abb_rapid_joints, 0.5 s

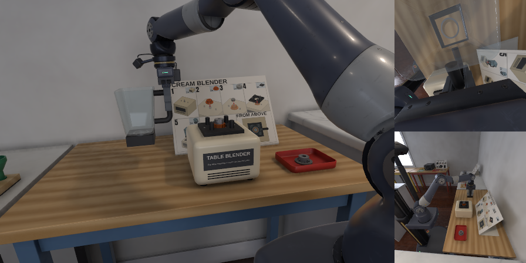R joints -25 52 40 0 88 -61, 605 259 206, 0 0 -100, 100 -6 0, 18. Torso joints 516. Camera -112 303 335, 94 -17 -29, -20 -98 -5
MoveAbsJ [-25.3,51.6,40.1,0.3,88.3,-61.4], vmax, fine, tool0;
g_MoveTo 17.9;
Set_torso [515.5];

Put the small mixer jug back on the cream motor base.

MoveAbsJ [-17.9,37.8,50.0,0.7,92.1,-68.8], vmax, fine, tool0;
g_MoveTo 0.5;
